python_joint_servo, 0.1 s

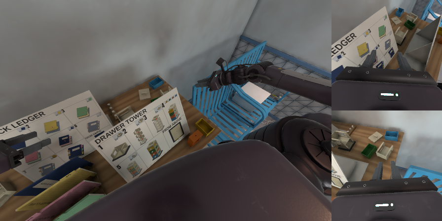R joints 98 104 -117 104 -26 21 -116, 481 -439 203, 67 42 -62, 53 -85 0, 22. L joints 84 100 -91 124 -35 19 -110, 461 277 283, 51 -60 -62, -77 -64 0, 58. Torso joints 792. Base. Camera 116 -34 691, 50 -26 -83, -47 -88 0
right.servo_j([1.705, 1.817, -2.037, 1.822, -0.460, 0.358, -2.030])
right.gripper.move(0.022)
left.servo_j([1.467, 1.752, -1.591, 2.163, -0.618, 0.326, -1.913])
left.gripper.move(0.058)
torso.move(0.792)
base.move(0.000, 0.000, 0.000)

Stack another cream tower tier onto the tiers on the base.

right.servo_j([1.748, 1.822, -2.070, 1.821, -0.475, 0.354, -2.038])
left.servo_j([1.542, 1.752, -1.656, 2.162, -0.634, 0.322, -1.920])
torso.move(0.772)
